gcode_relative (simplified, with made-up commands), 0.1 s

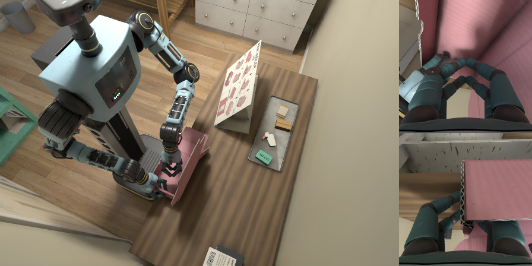R 348 -234 36, 50 0 -87, -1 100 0, 5, tips 19 -11 128, 19 11 129, -19 10 129, -19 -10 129. L 366 -145 112, 13 -38 -91, 91 40 -4, 0, tips 18 7 130, 19 -6 130, -19 -6 130, -19 7 130. Base. Camera 609 -398 1113, -19 43 -89, 91 41 0

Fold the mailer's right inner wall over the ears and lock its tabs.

T1 G91 G1 X-1.0 Y0.4 Z-0.5 A0.0 B0.0 C0.0 S8.6
T1 M100 (thumb) 0.0 -3.1 0.1
T1 M100 (index) 0.0 1.8 0.6
T1 M100 (middle) 0.0 2.4 1.3
T1 M100 (ring) 0.0 -3.0 2.0
T2 G91 G1 X8.5 Y-20.4 Z-4.7 A-0.4 B-0.3 C-0.7 S0.0
